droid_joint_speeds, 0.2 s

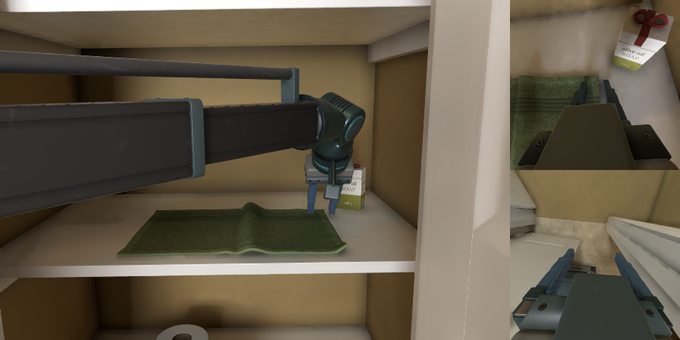R joints 0 153 189 0 -90 0, 793 -169 785, 0 0 -100, 0 -100 0, 80. L joints 50 200 200 -27 -61 46, 564 933 837, 1 62 -78, 100 -1 0, 31. Torso joints 535. Camera 432 131 1065, 0 98 -18, 100 0 -1

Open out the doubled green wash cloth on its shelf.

[0.00, 0.000, 0.000, 0.00, 0.00, 0.00, 0.00, 0.02, -0.003, -0.002, 0.02, 0.01, -0.03, 0.80, -0.001]
